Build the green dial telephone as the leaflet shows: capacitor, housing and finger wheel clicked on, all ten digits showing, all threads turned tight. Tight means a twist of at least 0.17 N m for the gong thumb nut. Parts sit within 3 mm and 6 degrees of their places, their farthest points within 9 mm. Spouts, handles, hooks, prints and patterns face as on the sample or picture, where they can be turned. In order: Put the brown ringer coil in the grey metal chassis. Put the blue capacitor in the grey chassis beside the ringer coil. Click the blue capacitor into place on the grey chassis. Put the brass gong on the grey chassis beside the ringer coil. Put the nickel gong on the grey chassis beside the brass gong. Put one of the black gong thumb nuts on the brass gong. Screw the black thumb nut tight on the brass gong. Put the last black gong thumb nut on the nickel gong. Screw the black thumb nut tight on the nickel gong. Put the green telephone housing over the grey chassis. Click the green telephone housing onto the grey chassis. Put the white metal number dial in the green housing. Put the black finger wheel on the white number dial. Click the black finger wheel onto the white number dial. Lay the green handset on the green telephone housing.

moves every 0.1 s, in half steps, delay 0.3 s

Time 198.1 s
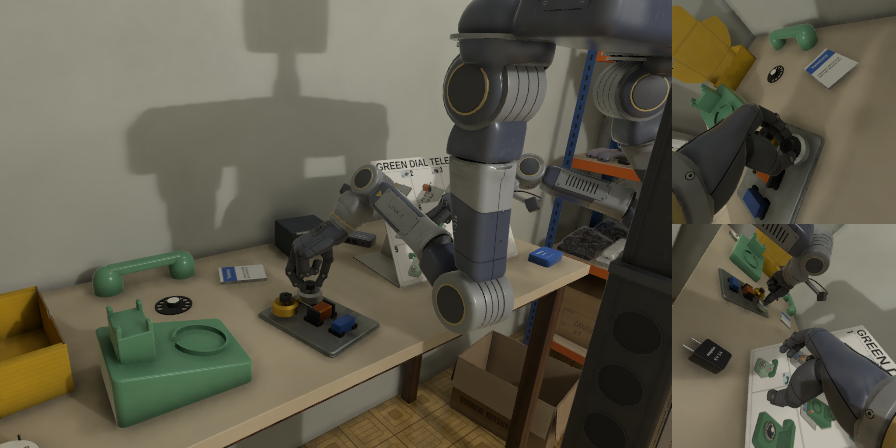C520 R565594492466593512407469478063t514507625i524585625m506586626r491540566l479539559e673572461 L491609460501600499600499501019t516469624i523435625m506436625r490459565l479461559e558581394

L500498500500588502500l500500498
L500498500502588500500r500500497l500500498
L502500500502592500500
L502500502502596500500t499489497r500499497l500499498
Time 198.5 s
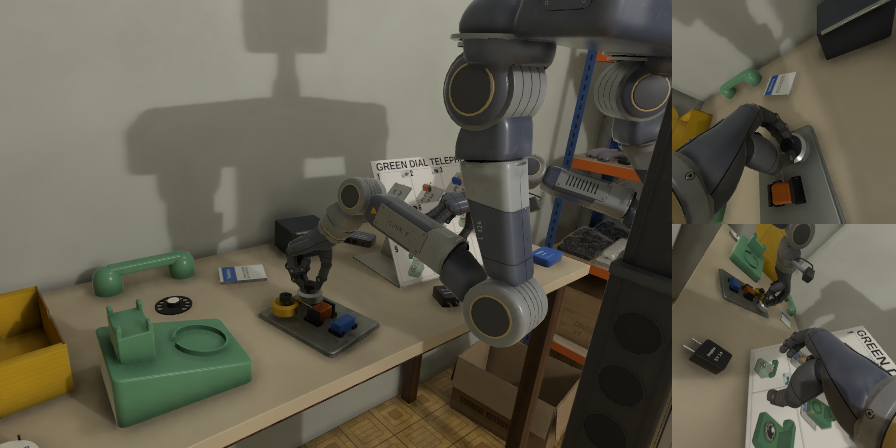C520 R565594492466593512407469478063t514507625i524585625m506586626r491540566l479539559e673573461 L491609460501600498577498436018t516469624i524436625m506437624r490459561l479460556e563580391

L502500502500600498500
L502498502500600498500
L502498502500586500500r500499498l500499498
L502498502500564500500
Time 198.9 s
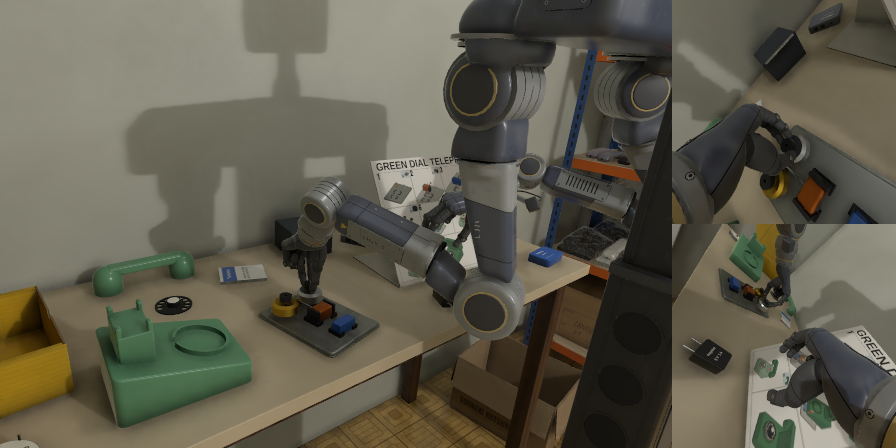C520 R565594492466593512407469478063t514507625i524585625m506586626r491540566l479539559e673572461 L491609460500600499517499401017t516469624i524436625m506438625r490459558l479460553e554582404

L504498501500536498500
Lm500503499r499499499
hold
hold
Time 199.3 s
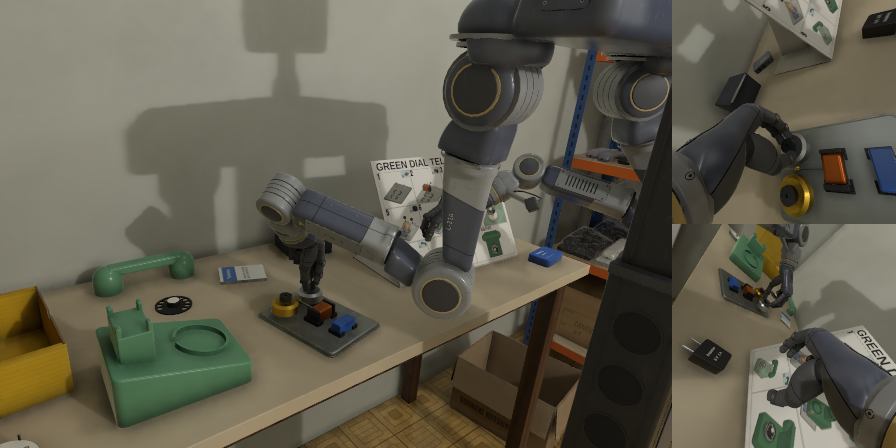C520 R565594492466593512407469478063t514507625i524585625m506586626r491540566l479539559e673572461 L491609460500600500461500408017t516470624i524437625m506438625r490458556l478459551e544581413

Lt499493498i500502499m500502499
L504500501498498500500t500499500i500501500m500501500r501500500
L504500501498478500500t500501500i500499500m500499500
L504500501498454500500t500502500i500497500m500497500
L504500499500428500500t500502500i500496500m500496500
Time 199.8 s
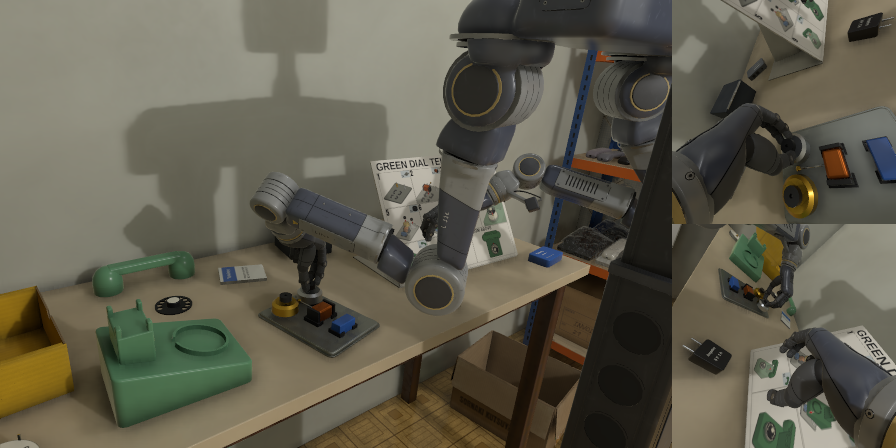C520 R565594492466593512407469478063t514507625i524585625m506586626r491540566l479539559e673572461 L491609460500600500460500408018t516470624i524437625m506438625r490458556l478459551e544581413

L504500497500406500500i500498500
L504500497498400500500
L504500499498404502500i500499500m500498500r499501502l500501501
L502500500500408502500t500501500r500502506l501502505
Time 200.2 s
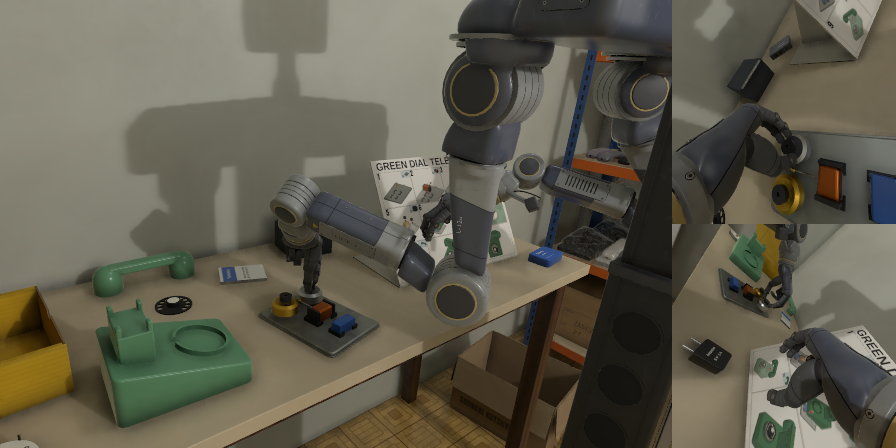C520 R565594492466593512407469478063t514507625i524585625m506586626r491540566l479539559e673572461 L491609460501600499511499401025t516474625i524433625m506434625r491458556l478459551e555582403

L502498500500412502500t499501500r500501505l500501504
L502498500500412502500r500501503l500501503
L500498500500410502500r500500502l500500502
L500500500500408502500
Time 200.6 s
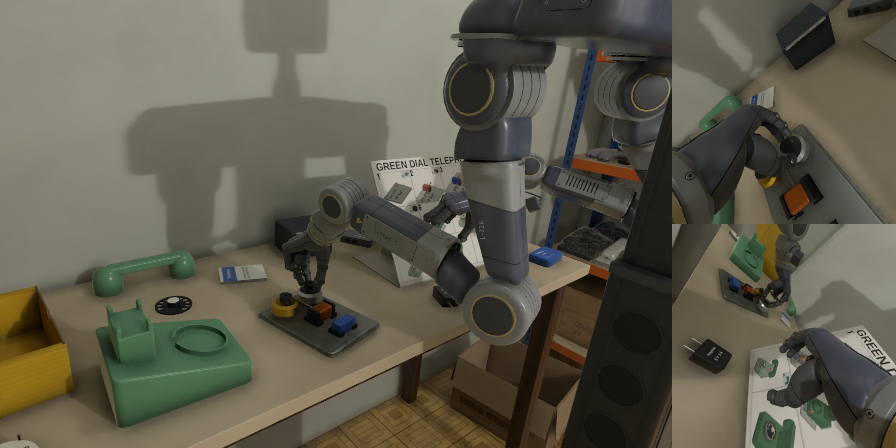C520 R565594492466593512407469478063t514507625i524585625m506586626r491540566l479539559e673573461 L491609460501600499573498432027t516474625i524432625m506432625r490459560l478460555e563580391

L500500500500404502500r500500502
L500500498500402500500t500494500i500504500m500504500r500500504l501501503
L500498498500418500500
L500498498498448500500m500504501
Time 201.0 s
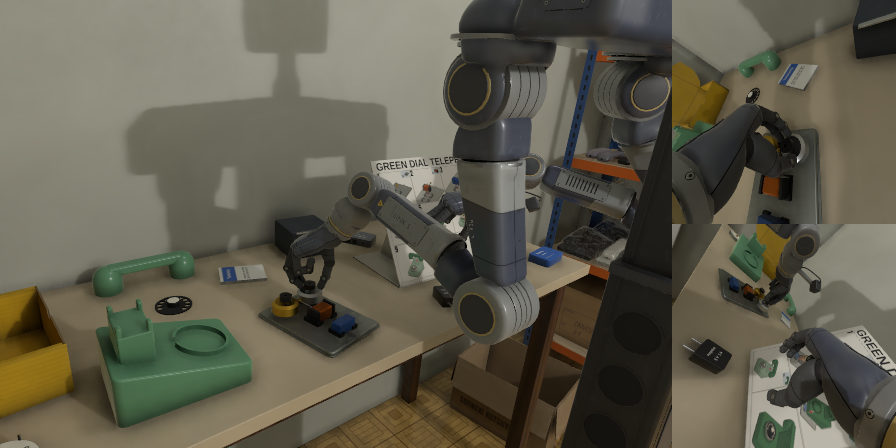C520 R565594492466593512407469478063t514507625i524585625m506586626r491540566l479539559e673573461 L491609460500600500600500495027t515475625i524432625m506432625r490459562l478460557e557581395

L502500498498496500500t500499499i499499500m500501499
L502500498500540498500t501495498i499500499m500502498r500500499l500499499
L501500496502574498500m500502498r500500497l500500497
L502498498502594498500i500501500
